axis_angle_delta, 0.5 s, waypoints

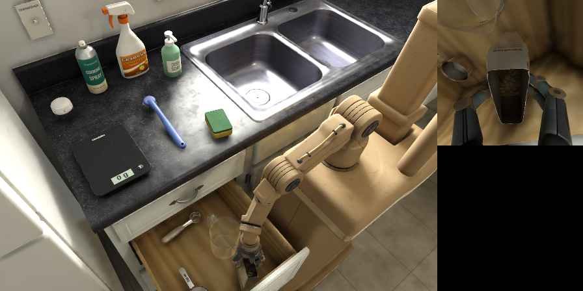R 363 18 165, 6 15 -99, -91 40 0, 42, tips 0 -29 122, 10 28 123, -10 28 123. Camera 656 240 1224, -37 -51 -78, -82 58 1

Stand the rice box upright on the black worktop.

position: 0.0 0.1 10.3; rotation: 0.52 -0.84 -0.12 0.1; gripper: 2.8; thumb: 0.0 1.4 -0.3; index: 0.0 -1.1 -0.2; middle: 0.0 -1.1 -0.2
